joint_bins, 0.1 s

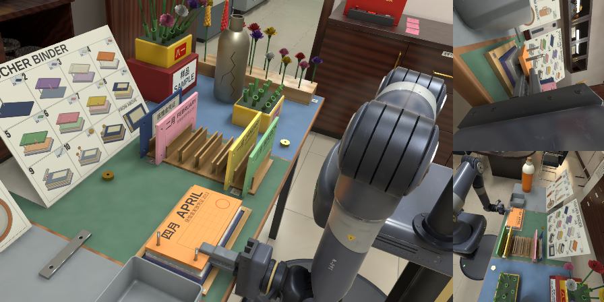R joints -83 82 97 -98 88 -90, 325 331 38, 100 1 -4, 4 0 100, 7. Torso joints 509. Base. Camera 158 784 621, 26 -77 -58, -91 -40 11

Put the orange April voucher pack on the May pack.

128 128 128 128 127 128 52 128 128 128 128
